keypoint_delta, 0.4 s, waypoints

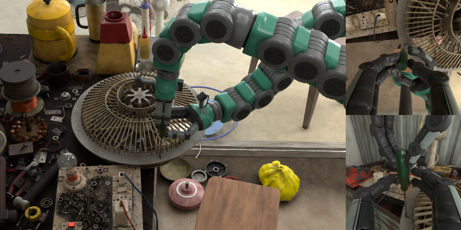R 4 979 1016, -87 -3 -49, -49 -3 87, 30, tips 0 -24 145, 12 23 147, -12 23 146. L 1 937 1014, -5 100 -2, 13 3 99, 11, tips 0 14 144, 12 -15 146, -12 -13 146. Camera 1163, 2 67 74, 100 -3 0

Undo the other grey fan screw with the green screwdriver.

R500500500498500504502500496t500500500i500500500m500499500 L492500499492499487529500520t500475486i500523490m500519491
